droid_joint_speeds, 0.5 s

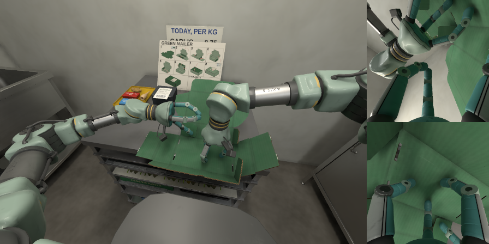R joints 107 17 -108 108 -104 87 153, 434 -25 868, 1 1 -100, 2 100 1, 60, tips 0 -37 147, 33 18 146, -33 20 147. L joints 67 50 -73 104 -28 41 72, 491 45 991, 6 -100 0, 20 2 -98, 72, tips 0 116 124, 7 -4 147, -7 -4 147. Torso joints 260. Base. Head 11 41. Camera 105 18 1303, 73 15 -66, 20 -98 0

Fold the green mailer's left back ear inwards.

[0.00, 0.00, 0.00, 0.00, 0.00, 0.00, 0.00, 0.56, 0.000, 0.000, 0.000, 0.000, 0.000, 0.000, 0.000, 0.000, 0.000, -0.05, 0.28, 0.18, 0.00, -0.05, 0.77, -0.45, 0.49, 0.000, 0.001, -0.002, 0.000, 0.000, 0.000, 0.000, 0.000, 0.000, 0.000, 0.000, 0.000, 0.000, 0.00, 0.00]
